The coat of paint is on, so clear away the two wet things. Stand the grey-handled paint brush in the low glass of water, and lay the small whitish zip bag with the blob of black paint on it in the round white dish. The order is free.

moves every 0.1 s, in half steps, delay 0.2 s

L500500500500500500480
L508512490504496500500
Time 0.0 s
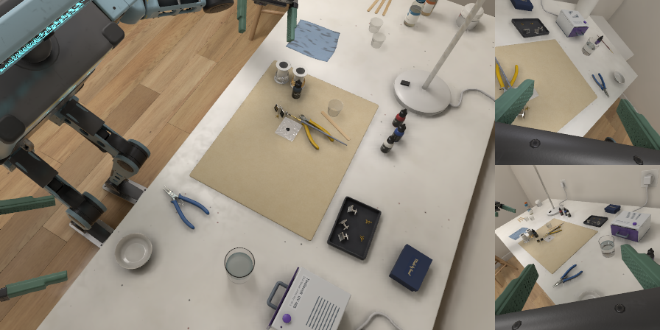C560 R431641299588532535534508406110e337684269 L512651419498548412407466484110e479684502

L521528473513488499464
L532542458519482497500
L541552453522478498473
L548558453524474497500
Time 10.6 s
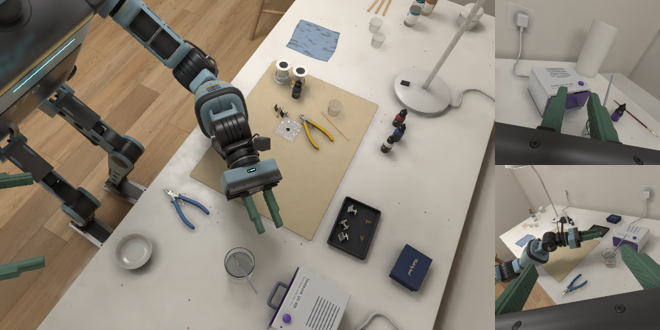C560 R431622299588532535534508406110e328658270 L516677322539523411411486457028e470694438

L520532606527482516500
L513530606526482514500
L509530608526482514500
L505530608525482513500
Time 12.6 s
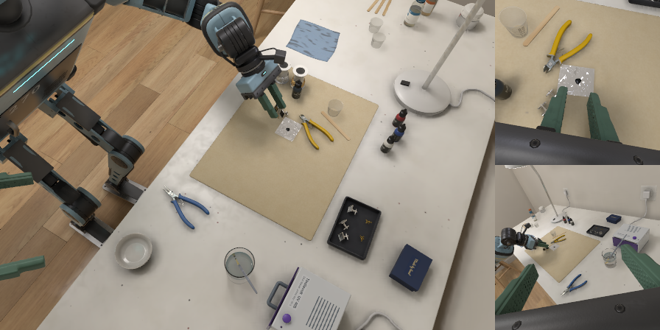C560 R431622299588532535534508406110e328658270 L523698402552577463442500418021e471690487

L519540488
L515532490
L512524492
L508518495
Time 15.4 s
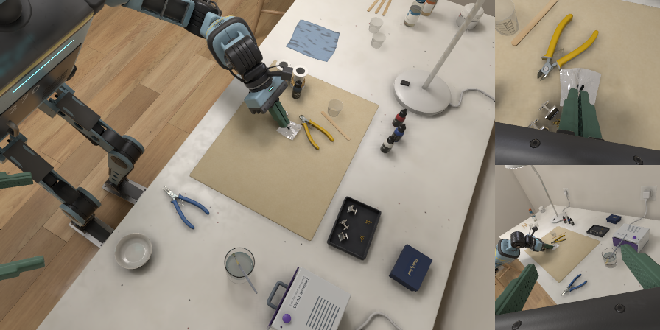C560 R431622299588532535534508406110e328658270 L528708399552577463443500418002e470693484

hold
hold
hold
hold
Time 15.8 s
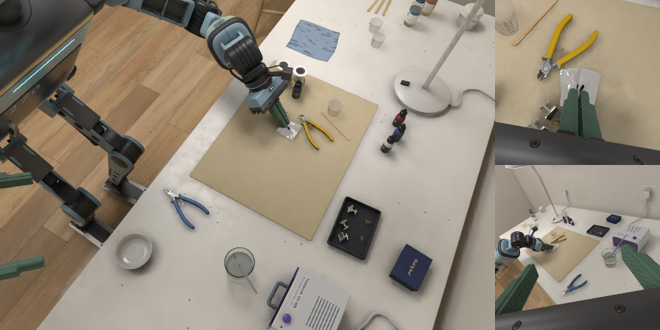C560 R431622299588532535534508406110e328658270 L528708399552577463442500418002e470693484

hold
hold
hold
hold
hold
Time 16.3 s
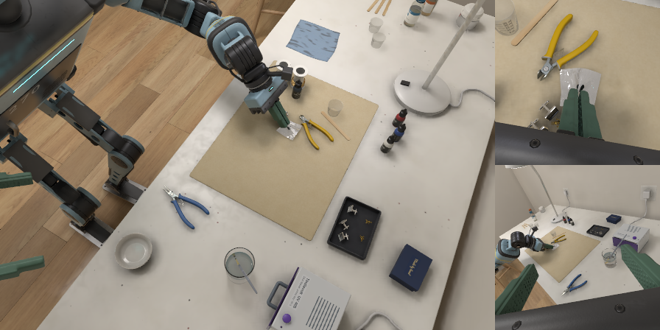C560 R431622299588532535534508406110e328658270 L528708399552577463442500418002e470693484

hold
hold
hold
hold
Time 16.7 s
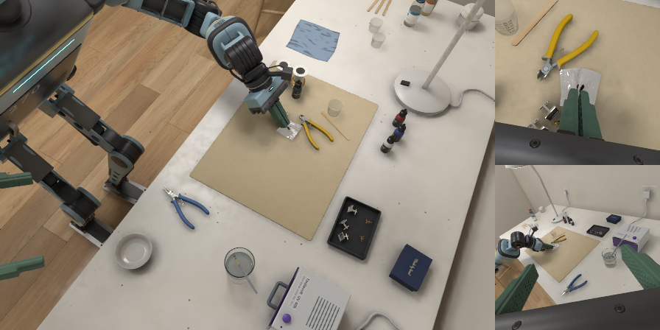C560 R431622299588532535534508406110e328658270 L528708399552577463442500418002e470693484

hold
hold
hold
hold
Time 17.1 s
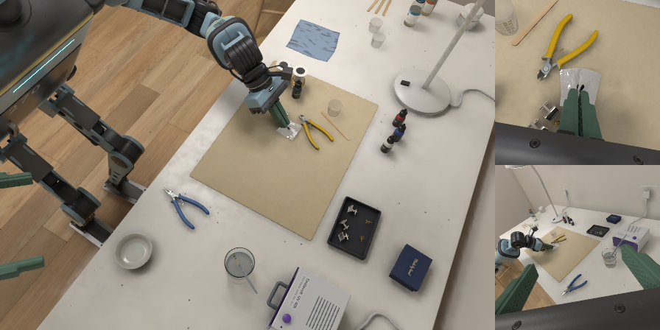C560 R431622299588532535534508406110e328658270 L528708399552577463442500418002e470693484

hold
hold
hold
hold
hold
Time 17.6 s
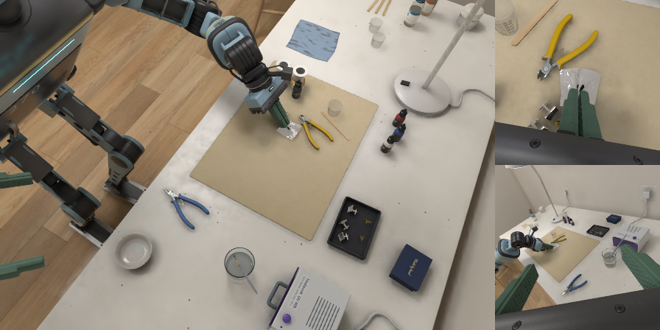C560 R431622299588532535534508406110e328658270 L528708399552577463442500418002e470693484

hold
hold
hold
hold
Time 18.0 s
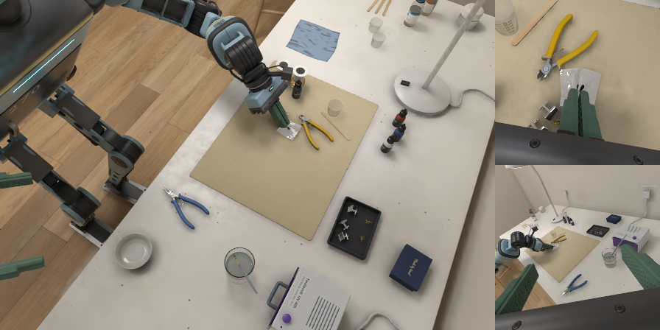C560 R431622299588532535534508406110e328658270 L528708399552577463442500418002e470693484

hold
hold
hold
hold
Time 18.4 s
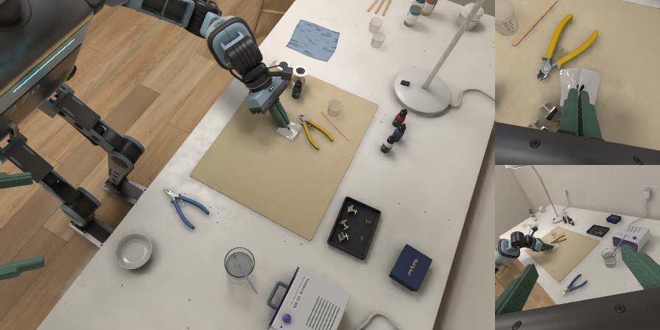C560 R431622299588532535534508406110e328658270 L528708399552577463442500418002e470693484

hold
L495494503
L492476505
L490450506
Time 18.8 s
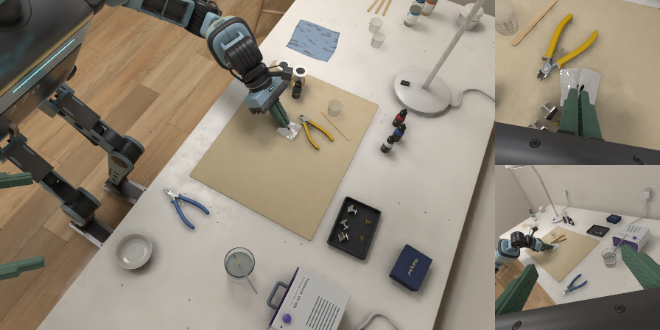C560 R431622299588532535534508406110e328658270 L528708399552577463442500418002e470693485

L487436509
L490458506
L498486504
hold
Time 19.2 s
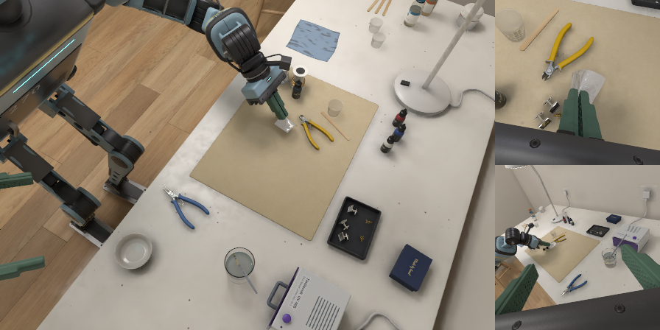C560 R431622299588532535534508406110e328658270 L526697401552577463442500418002e473690485

hold
L480496480503506501500
L457492459504514502500
L438490440504518502500
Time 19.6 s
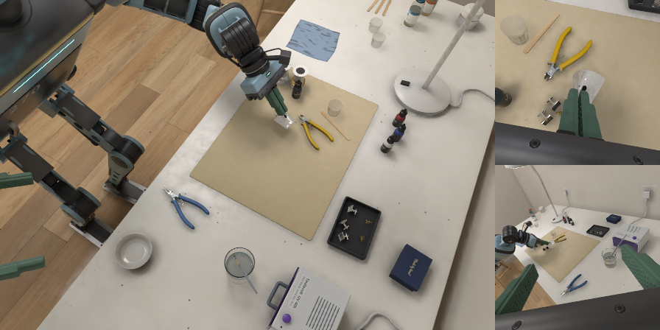C560 R431622299588532535534508406110e328658270 L524697399551578463441500419002e473690483

L429488429502522503500
L424488425502524503500
L424488425502524503500
L422488422501524502500
